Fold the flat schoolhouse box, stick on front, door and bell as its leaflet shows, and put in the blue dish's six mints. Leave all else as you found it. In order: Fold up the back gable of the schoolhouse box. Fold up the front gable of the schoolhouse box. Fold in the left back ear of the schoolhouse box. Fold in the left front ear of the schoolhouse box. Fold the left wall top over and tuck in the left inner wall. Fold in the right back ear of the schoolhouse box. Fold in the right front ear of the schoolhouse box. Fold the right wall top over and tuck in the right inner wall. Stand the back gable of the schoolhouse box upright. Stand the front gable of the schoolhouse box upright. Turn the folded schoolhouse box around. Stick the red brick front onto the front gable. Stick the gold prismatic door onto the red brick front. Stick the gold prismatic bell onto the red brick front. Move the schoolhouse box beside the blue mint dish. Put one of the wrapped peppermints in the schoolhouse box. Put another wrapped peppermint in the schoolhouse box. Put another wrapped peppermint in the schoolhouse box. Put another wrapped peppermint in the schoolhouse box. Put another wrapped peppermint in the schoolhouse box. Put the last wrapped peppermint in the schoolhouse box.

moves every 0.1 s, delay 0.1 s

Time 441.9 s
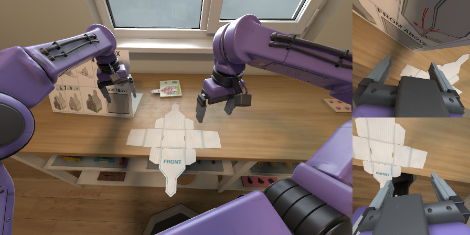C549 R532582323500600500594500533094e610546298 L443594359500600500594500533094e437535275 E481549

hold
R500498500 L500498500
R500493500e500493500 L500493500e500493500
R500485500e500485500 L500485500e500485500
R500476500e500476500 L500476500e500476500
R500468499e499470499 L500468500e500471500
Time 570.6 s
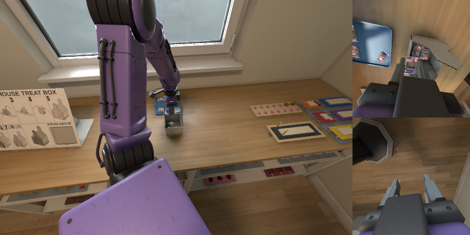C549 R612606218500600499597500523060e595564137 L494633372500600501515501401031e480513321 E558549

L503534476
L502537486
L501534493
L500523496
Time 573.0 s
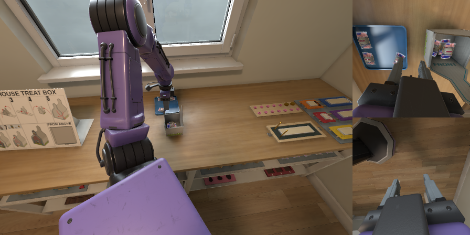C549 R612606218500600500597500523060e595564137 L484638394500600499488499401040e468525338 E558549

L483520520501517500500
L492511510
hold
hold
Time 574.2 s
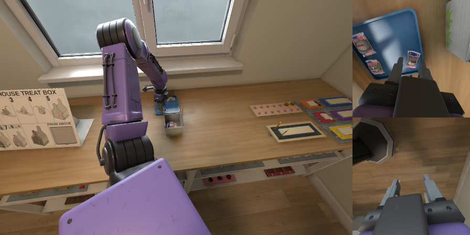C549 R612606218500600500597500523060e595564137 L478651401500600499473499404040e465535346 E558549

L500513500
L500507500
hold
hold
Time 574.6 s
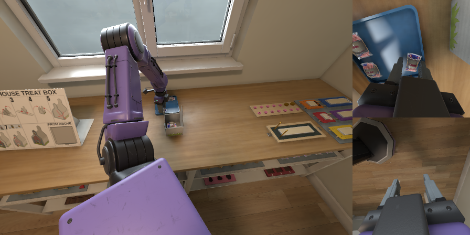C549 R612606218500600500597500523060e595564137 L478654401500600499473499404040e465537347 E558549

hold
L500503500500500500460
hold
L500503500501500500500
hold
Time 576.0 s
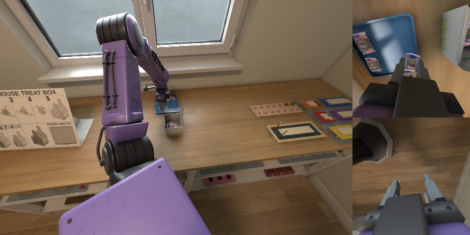C549 R612606218500600500597500523060e595564137 L483643397500600501485501401032e470526339 E558549

L532466453499474500500
L525477448499481500500
L518488446499488500500
L511500448
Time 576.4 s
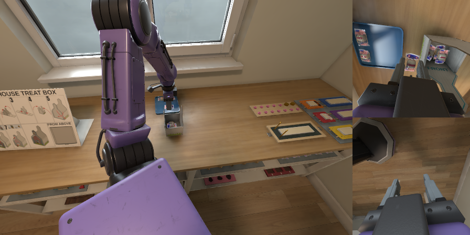C549 R612606218500600499597500523060e595564137 L492633383500600501511501401032e477516326 E558549

L508510453
L505522465
L503530478
L501534490
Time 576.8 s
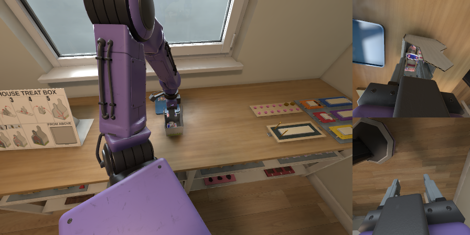C549 R612606218500600500597500523060e595564137 L495636370500600500515500401032e480514323 E558549

L500532497
L500522500
L500512500500500500510
L500504499500500500505
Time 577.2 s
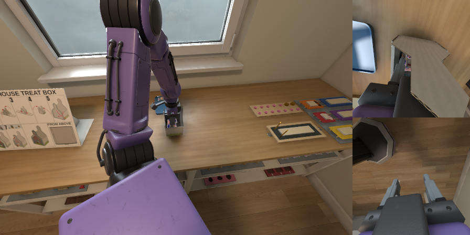C549 R612606218500600500597500523060e595564137 L495645368500600499515499401034e482518328 E558549

hold
hold
hold
hold
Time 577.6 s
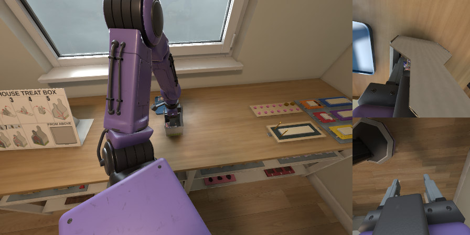C549 R612606218500600500597500523060e595564137 L495646368500600499515499401037e482518329 E558549

hold
L500488500e500493490
L499476502e497488482
L498465510
L497463521
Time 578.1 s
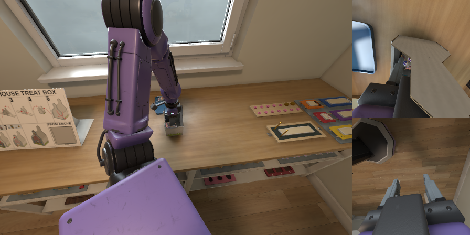C549 R612606218500600499597500523060e595564137 L495642368500600500515500401037e481515324 E558549

L495471541
L494482558
L494496573500500500500
L495506580500500500504
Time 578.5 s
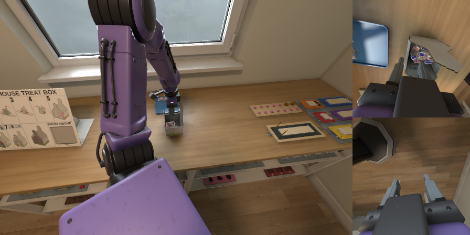C549 R612606218500600500597500523060e595564137 L494633381500600499514499401037e479517328 E558549

L496513584
L497517584
L497520582
L497522577
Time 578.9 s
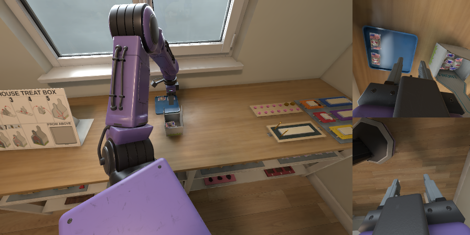C549 R612606218500600500597500523060e595564137 L492636406500600498514499401041e478532344 E558549

L497522564
L497520550
L498514531
L499508516
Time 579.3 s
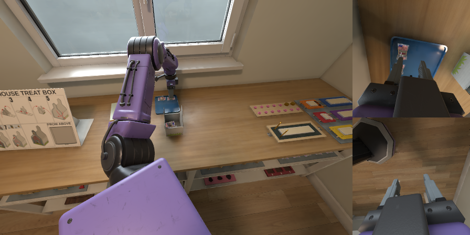C549 R612606218500600500597500523060e595564137 L491643425500600498514498401041e479550353 E558549

hold
hold
hold
hold
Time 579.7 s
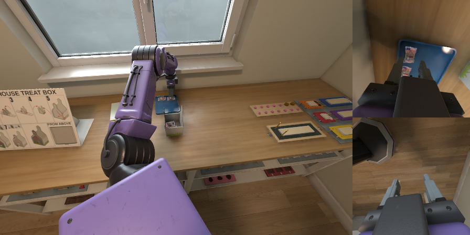C549 R612606218500600500597500523060e595564137 L491644428500600499514499401041e479551355 E558549

L501508501
L502515501
L502522501
L501524501
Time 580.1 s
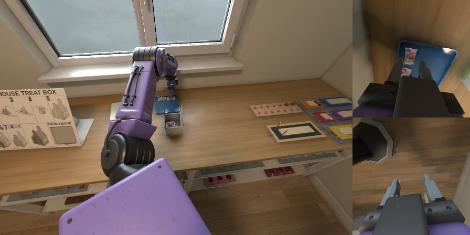C549 R612606218500600500597500523060e595564137 L492647428500600499514499401041e480554355 E558549

L501523501
L500520500
hold
L500507500
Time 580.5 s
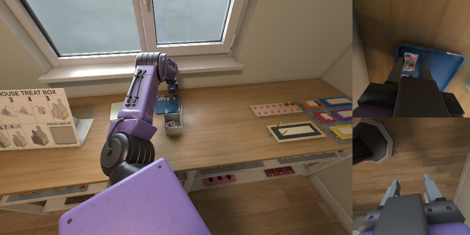C549 R612606218500600500597500523060e595564137 L492654428500600499514499401041e480558356 E558549

hold
hold
hold
L500500500500499500460
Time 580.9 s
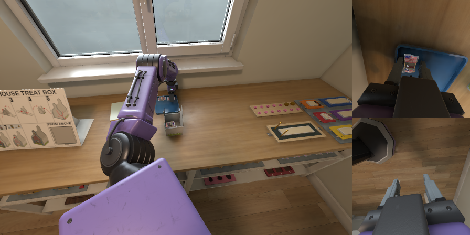C549 R612606218500600500597500523060e595564137 L492655429500600500514500401041e480559357 E558549

hold
hold
hold
hold
hold
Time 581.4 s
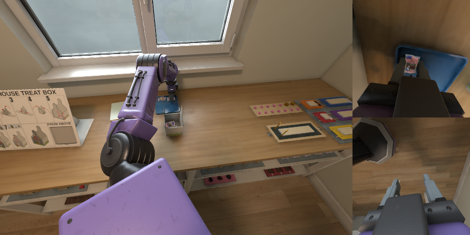C549 R612606218500600500597500523060e595564137 L492655429500600500515500401032e480559357 E558549

L500492499
L500483496
L500474487
L500469474
L500467457
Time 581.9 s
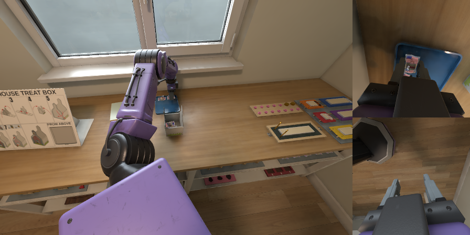C549 R612606218500600499597500523060e595564137 L492649426500600500515500401032e479551354 E558549

L499467441e497434466
L499467429e498432458
L498469423e499435452
L499472422
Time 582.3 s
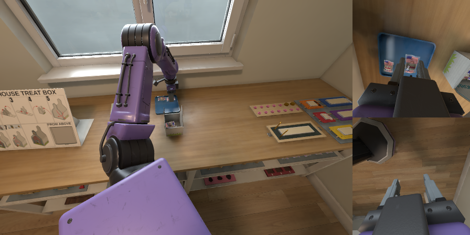C549 R612606218500600499597500523060e595564137 L492639407500600501515501401032e479531343 E558549

L500476423
L502483427
L504489432
L506497437499501500500
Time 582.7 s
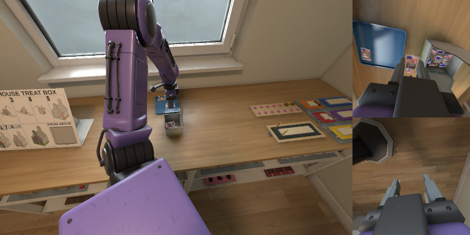C549 R612606218500600499597500523060e595564137 L493633384500600501515501401032e479517328 E558549

L507504442
L506514451
L505523461
L503529474
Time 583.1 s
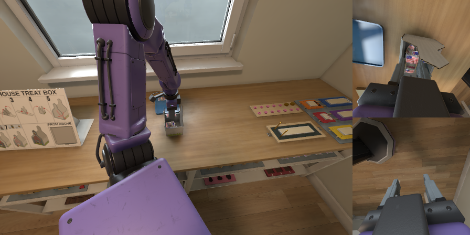C549 R612606218500600500597500523060e595564137 L495635368500600500514500401032e480513321 E558549

L502530484
L501522492
L500512496500500500510
L500504499500500500505
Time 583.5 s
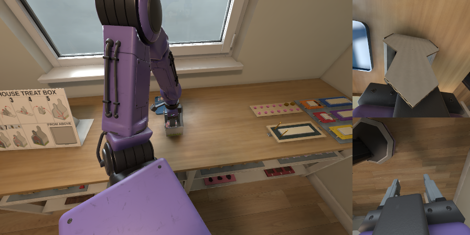C549 R612606218500600500597500523060e595564137 L496643364500600500514500401041e482515324 E558549

hold
hold
hold
hold
L499489503
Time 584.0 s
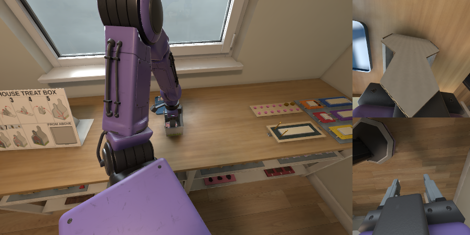C549 R612606218500600500597500523060e595564137 L496643364500600500514500401037e482515325 E558549

L499478509
L497470522
L494469536
L490478554
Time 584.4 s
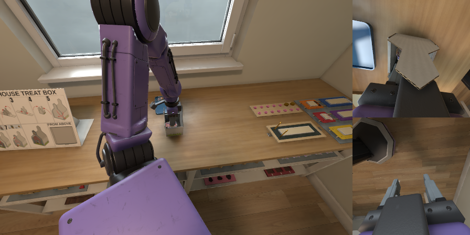C549 R612606218500600500597500523060e595564137 L495637367500600500514500401037e480513322 E558549

L487488568
L481500577
L477508581500500500503
L472514582
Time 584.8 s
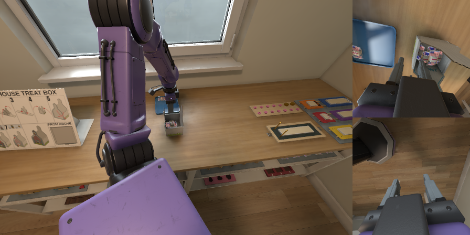C549 R612606218500600500597500523060e595564137 L491633387500600499514499401037e476520332 E558549

L470517581
L471520579
L472522574
L477522562
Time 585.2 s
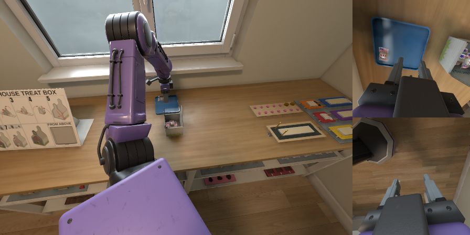C549 R612606218500600500597500523060e595564137 L483638412500600498514498401040e472537347 E558549

L481520547502499500500
L488514529
hold
hold
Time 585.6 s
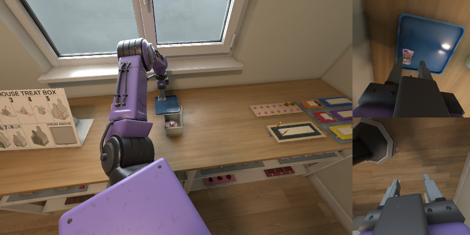C549 R612606218500600500597500523060e595564137 L477644426500600499515499401040e470549353 E558549

L500500502
hold
hold
L498508500
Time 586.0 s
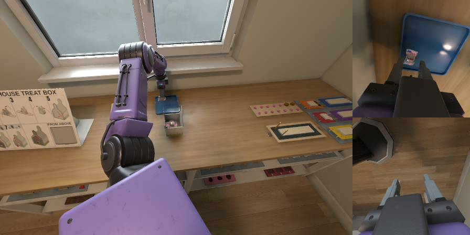C549 R612606218500600500597500523060e595564137 L476644427500600500515500401040e470549354 E558549

L496515499
L496522499
L497524500
L498523500
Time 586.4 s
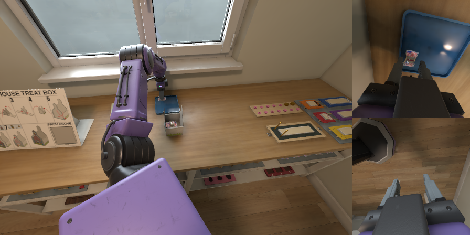C549 R612606218500600500597500523060e595564137 L475650427500600500515500401040e470552355 E558549

L499519500
L500513500
hold
hold
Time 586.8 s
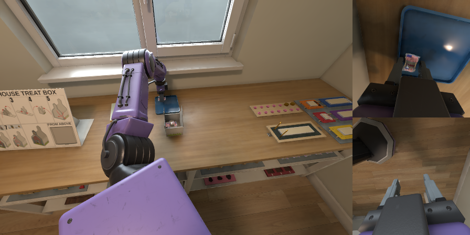C549 R612606218500600500597500523060e595564137 L475655427500600500515500401040e470556356 E558549

hold
hold
L500500499500500500460
hold
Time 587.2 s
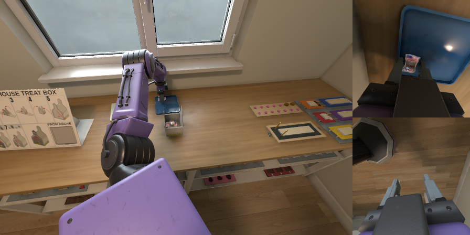C549 R612606218500600500597500523060e595564137 L475655427500600500515500401032e470556356 E558549

hold
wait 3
L500492500
L501484498
L505475490
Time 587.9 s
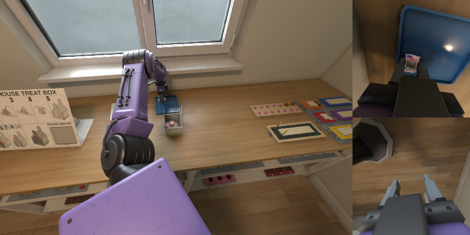C549 R612606218500600500597500523060e595564137 L475654427500600500515500401032e470554356 E558549

L510470479
L517469463e510451478
L522469449
L525470438
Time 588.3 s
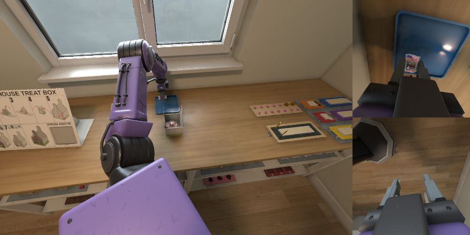C549 R612606218500600499597500523060e595564137 L479646420501600501515501401032e472541350 E558549

L527471432
L526472429
L526475429
L522480431
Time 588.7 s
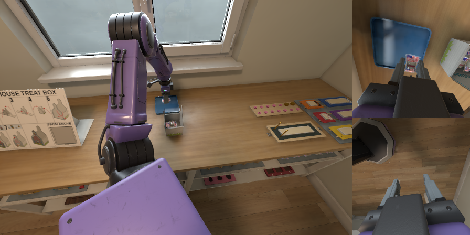C549 R612606218500600499597500523060e595564137 L487637400500600501515501401032e476524337 E558549

L519486434
L514493437
L511500442
L507510451
